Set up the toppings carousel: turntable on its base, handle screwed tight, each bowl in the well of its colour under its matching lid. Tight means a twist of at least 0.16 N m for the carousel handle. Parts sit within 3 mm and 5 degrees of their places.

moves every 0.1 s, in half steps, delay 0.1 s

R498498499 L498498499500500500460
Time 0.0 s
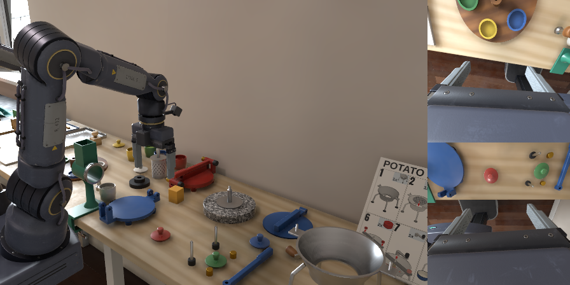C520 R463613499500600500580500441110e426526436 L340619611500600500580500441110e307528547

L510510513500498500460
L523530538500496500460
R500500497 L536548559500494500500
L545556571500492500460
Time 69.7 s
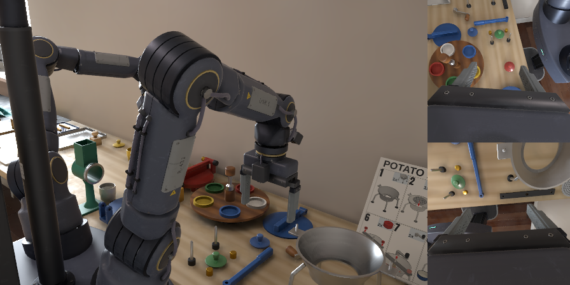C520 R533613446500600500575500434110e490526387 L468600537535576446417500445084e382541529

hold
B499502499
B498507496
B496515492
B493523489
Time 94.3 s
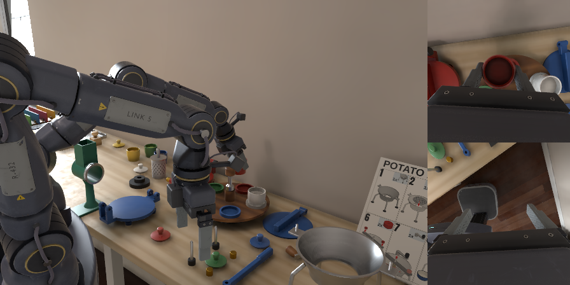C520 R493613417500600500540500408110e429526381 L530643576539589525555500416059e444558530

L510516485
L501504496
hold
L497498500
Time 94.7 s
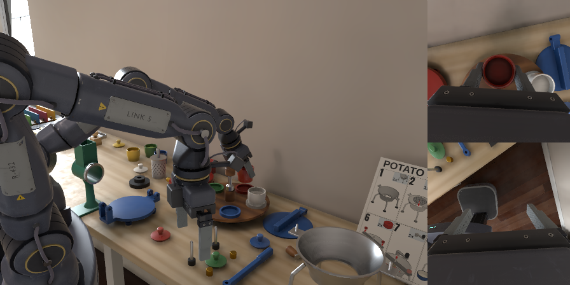C520 R493613417500600500540500408110e429526381 L533646573540588524552500414059e445560530

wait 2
L497518500
L497540503
L497540503
L497528500
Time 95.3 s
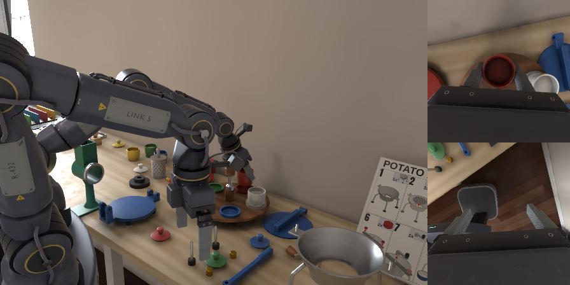C520 R493613417500600500540500408110e429526381 L533652573540588524552500414059e446563531

L497520500
L497518500
L497508500
L498502499
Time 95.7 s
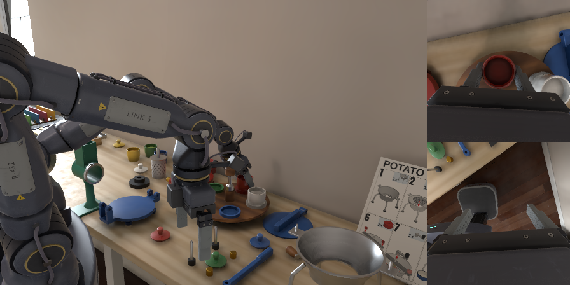C520 R492613417500600500540500408110e429526381 L533656573540588524552500415059e447565531

hold
hold
L498504499500500500521
hold
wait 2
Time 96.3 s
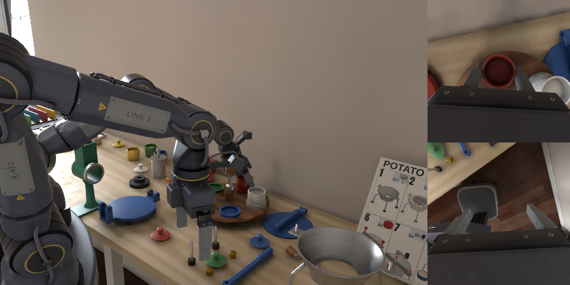C520 R492613417500600500540500408110e429526381 L533656573540588524552500415061e448565531

hold
hold
L497496500
hold
hold
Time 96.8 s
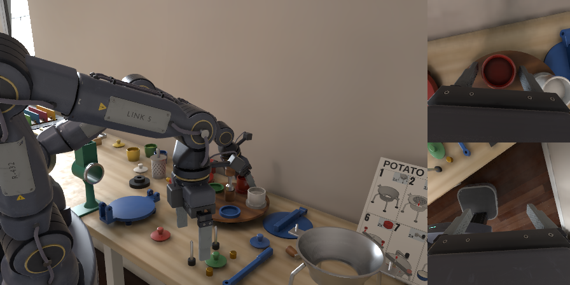C520 R493613417500600500540500408110e429526381 L533657573540588524552500415080e448565531

hold
L498468499
L495438503500500500505
L475430523500498500500
L450444547500494500500
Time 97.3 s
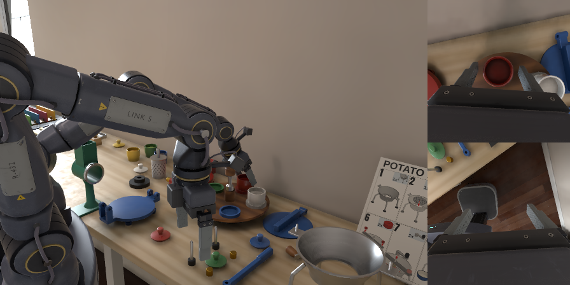C520 R493613417500600500540500408110e429526381 L533650574540588524552500414080e446562531

L432464568500492500500
L423484576500490500500
L422498578500490500500
L420500579500490500500
